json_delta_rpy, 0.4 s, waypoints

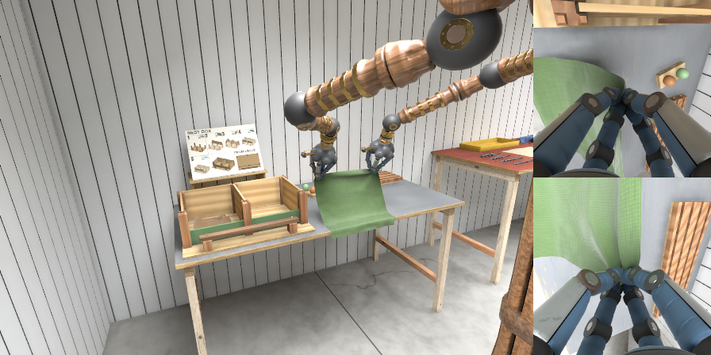R 871 -161 223, 42 -1 -91, 64 -71 30, 2, tips 0 -10 181, 8 2 179, 1 11 184, -10 -3 184. L 883 154 237, 42 0 -91, 65 70 30, 0, tips 0 11 182, 12 0 182, 0 -6 182, -14 3 175. Base. Camera -406 814 683, 92 -27 -30, -30 -95 -7

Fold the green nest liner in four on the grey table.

{"right": {"position": {"x": 4.2, "y": -0.2, "z": -29.3}, "rotation": {"roll": -0.2, "pitch": -0.3, "yaw": 0.0}, "grip": 0.00, "thumb": {"thumb_x": 0.0, "thumb_y": 37.2, "thumb_z": -28.2}, "index": {"index_x": -44.6, "index_y": -1.4, "index_z": -39.0}, "middle": {"middle_x": -1.1, "middle_y": -57.4, "middle_z": -45.1}, "ring": {"ring_x": 57.3, "ring_y": 3.2, "ring_z": -45.0}}, "left": {"position": {"x": 1.5, "y": 0.1, "z": -30.0}, "rotation": {"roll": 0.1, "pitch": -0.2, "yaw": 0.0}, "thumb": {"thumb_x": 0.0, "thumb_y": -38.7, "thumb_z": -28.8}, "index": {"index_x": -51.7, "index_y": 0.5, "index_z": -43.7}, "middle": {"middle_x": 0.4, "middle_y": 51.3, "middle_z": -41.6}, "ring": {"ring_x": 33.5, "ring_y": -2.7, "ring_z": -26.4}}, "base": {"forward": -0.1, "left": 0.1, "turn_left": 0.0}}
